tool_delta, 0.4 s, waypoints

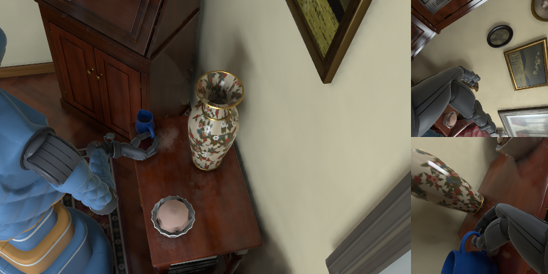R -53 1554 985, 61 6 79, 74 32 -60, 13, tips 17 31 124, 25 60 125, 6 62 125, -14 61 121. L -343 927 1068, 63 -15 -76, -75 -36 -55, 96, tips 17 13 122, 29 -106 123, 6 -107 125, -18 -107 121. Camera 1609, 8 84 54, 100 -10 0

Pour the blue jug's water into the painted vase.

R500500500500500500487t500502499i499491500m500490499r501490500 L500500500500500500500
